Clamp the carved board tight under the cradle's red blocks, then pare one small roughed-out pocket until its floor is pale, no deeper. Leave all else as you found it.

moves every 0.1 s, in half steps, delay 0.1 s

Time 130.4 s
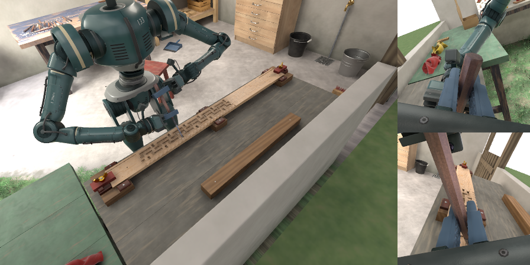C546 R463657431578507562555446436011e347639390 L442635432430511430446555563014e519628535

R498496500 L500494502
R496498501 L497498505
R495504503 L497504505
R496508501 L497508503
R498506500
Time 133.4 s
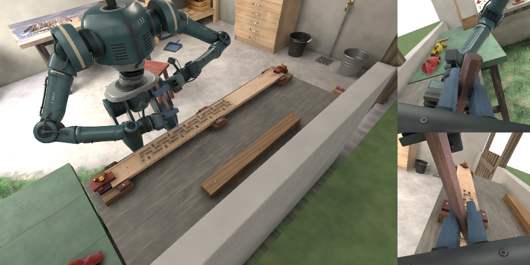C546 R463656433579507561555446436011e348639390 L443635434429511430445555564014e519627537

R500516500 L502514500
L505512495
R506514493 L509510490
R509514490 L514510485
R509514488 L514508485
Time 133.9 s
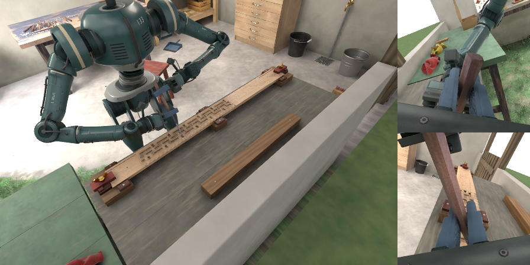C546 R463657433579507561554445437011e348640392 L442636435429511430446556563015e518628538

R506512491 L512508486
hold
L508506492
R500504498 L505498495
R497494503 L502490500
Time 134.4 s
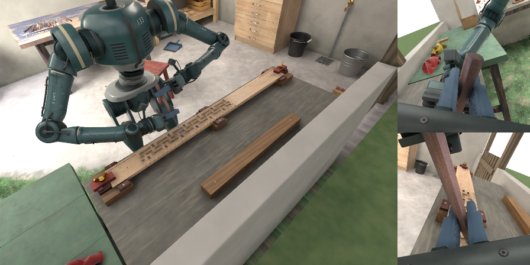C546 R464657432578507562554445437011e349640391 L443636433429511430446555563015e518628537

R495492505 L499490504
R494494507 L497494505
R497502503 L497502503
R500508502e502500500 L500508502
R498514501e501504502 L498514501
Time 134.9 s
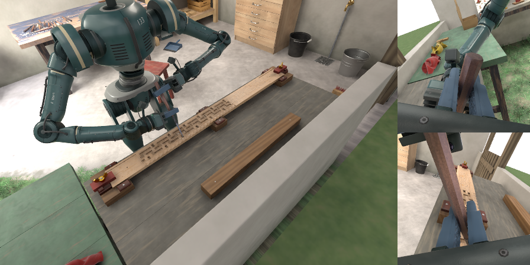C546 R464656433579507561555446436011e348639391 L443634434429511430445554564014e520627537

R498518501e500506506 L498516501
Re500506506 L500516500
L505512495
R506514493 L511510490
R509514490 L514510485
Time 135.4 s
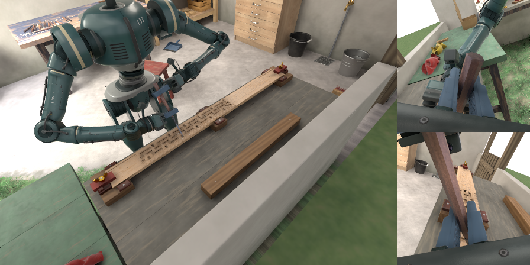C546 R463657434579507562554445437011e348640391 L442636435429511430446556563015e518628538

R509514490 L512510485
R506512491 L511508488
L509508490
R503512495 L508508492
R500504498 L505500497
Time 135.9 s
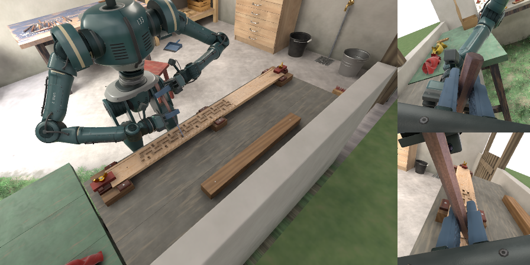C546 R464657432578507562554445437011e349640391 L443636433429511430446555563015e518629538

R497494503 L502490500
R495492505 L500490502
L497494505
R497502503 L497502503
R498508501 L498508501
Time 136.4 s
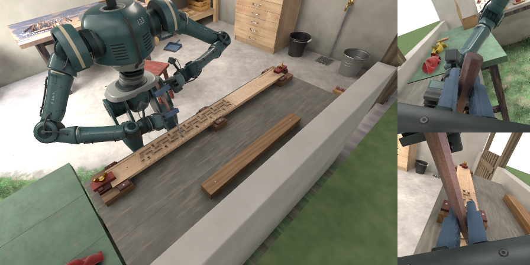C546 R464656433579507561555446436010e348639390 L443634434430511430445554564014e519627537

R498514501 L498514501
R498518501 L497518503
R500518500 L502516500
R503516497 L506512493
R506514493 L509510488
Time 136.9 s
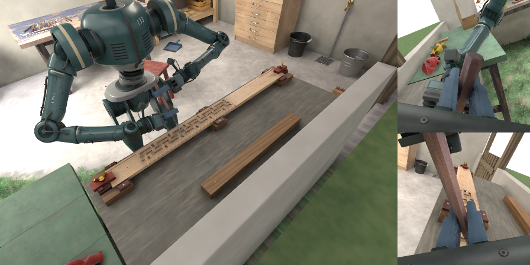C546 R463657434579507561554445437011e347640392 L442636435429511430446556563015e518628538

R509516490 L512510485
R509514490 L514508487
R506514491 L511508488
R506514493
R503512495 L508508492
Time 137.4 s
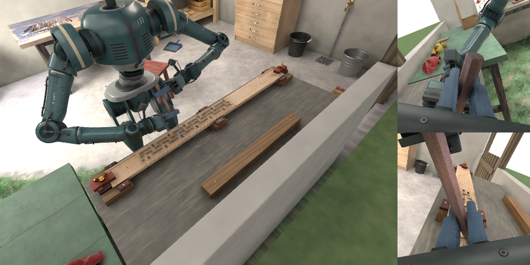C546 R464657432578507562554445437011e349640391 L443636434429511430446555563015e518629538

R500504498 L505500495
R498494501 L502490500
R495492505 L499490504
hold
R497502503 L497502503
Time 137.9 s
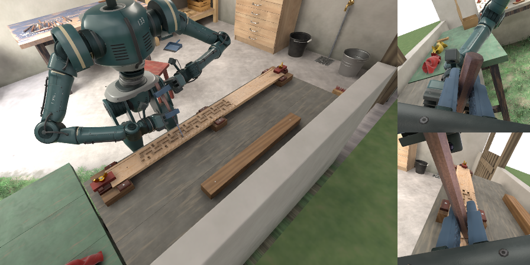C546 R464656432579507561555446436010e348639390 L444635433429511430445554564014e519627537

R500510502 L500510502
R497514503 L497514503
R497518503 L497518503
hold
R502516499 L506512493
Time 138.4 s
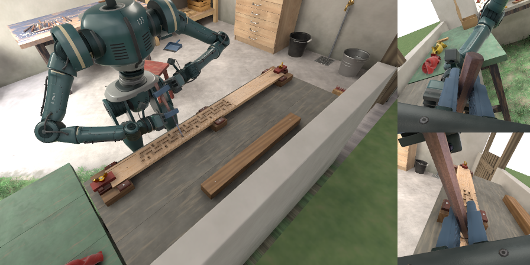C546 R463657433579507561554445437011e348640392 L442636435430511430446556563015e518628538

R506514493 L509510488
R509516490 L512510485
R509514490 L514508485
R506512493 L511508488
L509508490
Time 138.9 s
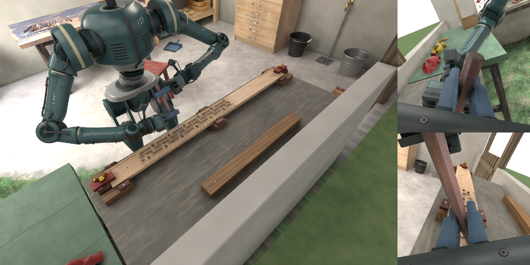C546 R464658432578507562554445437011e349640392 L443636434429511430446556563015e518629538

L508506492
R500502498 L505498495
R498494501e499490489 L502490499
R497492503e499490489 L502488500
R498492501e500494494 L500490500
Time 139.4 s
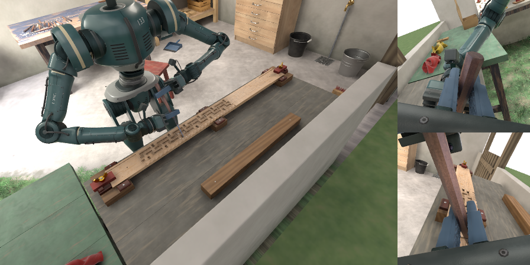C546 R464657432579507562555446436011e349640390 L444635433429511430445554564014e519628537

Re502498499
hold
R500500500
hold
hold
R497500497 L497500497
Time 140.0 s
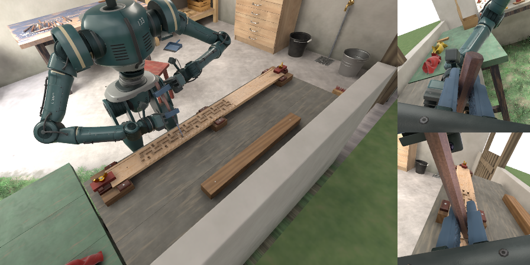C546 R464656432579507561555446436010e348639390 L444634433430511430445554564014e520627537

R493500494 L493500494
R493504494 L493504496
R497508497 L496508499
R498508500 L500508500
L500504500
